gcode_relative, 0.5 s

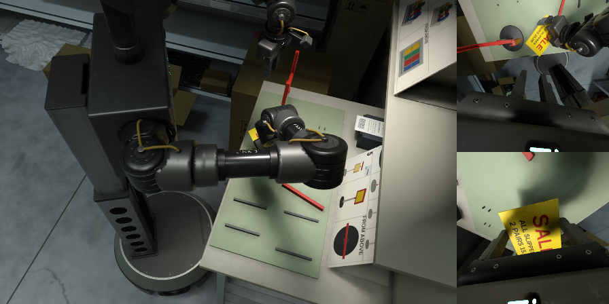R 457 -32 973, 26 29 -92, -93 -19 -32, 104. L 431 67 1258, 0 0 -100, -73 -68 0, 26. Base. Camera 159 -679 1996, 11 54 -84, 99 -16 3

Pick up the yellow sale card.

T1 G91 G1 X1.5 Y1.8 Z25.8 A20.2 B7.4 C-25.5 S99.3
